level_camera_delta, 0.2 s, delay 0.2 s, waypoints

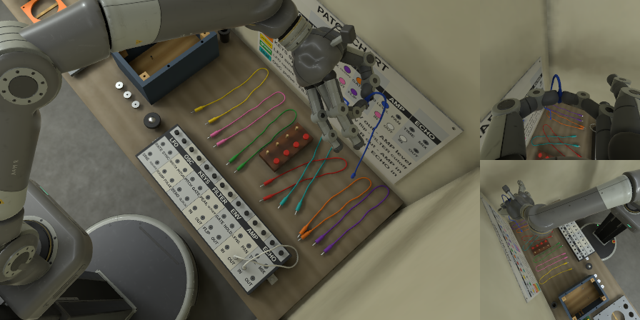R 229 695 346, 75 45 -49, -54 -3 -84, 3, tips 0 -14 157, 30 95 176, 0 12 160, -30 94 176. Base. Camera 1184, -2 95 32, 100 2 0

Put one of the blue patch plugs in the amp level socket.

R490550480501497503497t500515490i500499501m500476484r500499501 B500500501
